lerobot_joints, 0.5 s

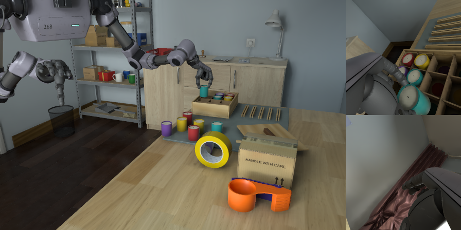R joints -17 9 140 146 36 -149, 475 -245 296, 80 -29 -53, 53 -7 84, 96, tips 15 -12 123, 26 105 124, 5 106 125, -16 106 122, -40 102 103. L joints 2 35 102 -1 -92 73, 432 544 138, 0 0 -100, -33 -95 0, 25, tips 14 -18 124, 23 -72 125, 5 -45 63, -12 -42 56, -28 -40 51. Torso joints 459. Base. Camera 1226 -632 496, -61 71 -35, 76 65 -2
{"right_j1.pos": -17.1, "right_j2.pos": 9.1, "right_j3.pos": 140.3, "right_j4.pos": 145.9, "right_j5.pos": 35.9, "right_j6.pos": -149.2, "right_grip.pos": 100, "right_thumb_x.pos": 15.0, "right_thumb_y.pos": -12.0, "right_thumb_z.pos": 123.1, "right_index_x.pos": 25.9, "right_index_y.pos": 105.4, "right_index_z.pos": 124.4, "right_middle_x.pos": 5.0, "right_middle_y.pos": 106.3, "right_middle_z.pos": 125.3, "right_ring_x.pos": -16.1, "right_ring_y.pos": 106.2, "right_ring_z.pos": 121.7, "right_little_x.pos": -39.7, "right_little_y.pos": 102.0, "right_little_z.pos": 103.2, "left_j1.pos": 1.6, "left_j2.pos": 34.6, "left_j3.pos": 102.0, "left_j4.pos": -0.8, "left_j5.pos": -92.1, "left_j6.pos": 73.4, "left_grip.pos": 26, "left_thumb_x.pos": 13.7, "left_thumb_y.pos": -18.1, "left_thumb_z.pos": 124.0, "left_index_x.pos": 22.7, "left_index_y.pos": -72.0, "left_index_z.pos": 125.5, "left_middle_x.pos": 5.0, "left_middle_y.pos": -44.7, "left_middle_z.pos": 62.8, "left_ring_x.pos": -11.7, "left_ring_y.pos": -42.5, "left_ring_z.pos": 56.0, "left_little_x.pos": -27.7, "left_little_y.pos": -39.9, "left_little_z.pos": 51.4, "t1.pos": 459.4, "forward.pos": 0.0, "left.pos": 0.0, "turn_left.pos": 0.0}

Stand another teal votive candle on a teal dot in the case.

{"right_j1.pos": -17.1, "right_j2.pos": 9.1, "right_j3.pos": 140.3, "right_j4.pos": 145.9, "right_j5.pos": 35.9, "right_j6.pos": -149.2, "right_grip.pos": 100, "right_thumb_x.pos": 15.0, "right_thumb_y.pos": -12.0, "right_thumb_z.pos": 123.1, "right_index_x.pos": 25.9, "right_index_y.pos": 105.4, "right_index_z.pos": 124.4, "right_middle_x.pos": 5.0, "right_middle_y.pos": 106.3, "right_middle_z.pos": 125.3, "right_ring_x.pos": -16.1, "right_ring_y.pos": 106.2, "right_ring_z.pos": 121.8, "right_little_x.pos": -39.7, "right_little_y.pos": 102.0, "right_little_z.pos": 103.2, "left_j1.pos": 0.8, "left_j2.pos": 33.1, "left_j3.pos": 98.6, "left_j4.pos": -1.6, "left_j5.pos": -87.6, "left_j6.pos": 74.2, "left_grip.pos": 10, "left_thumb_x.pos": 17.1, "left_thumb_y.pos": -37.1, "left_thumb_z.pos": 120.0, "left_index_x.pos": 20.7, "left_index_y.pos": -53.0, "left_index_z.pos": 120.4, "left_middle_x.pos": 5.0, "left_middle_y.pos": -44.7, "left_middle_z.pos": 62.7, "left_ring_x.pos": -11.6, "left_ring_y.pos": -42.5, "left_ring_z.pos": 55.9, "left_little_x.pos": -27.5, "left_little_y.pos": -40.0, "left_little_z.pos": 51.3, "t1.pos": 459.3, "forward.pos": 0.0, "left.pos": 0.0, "turn_left.pos": 0.0}
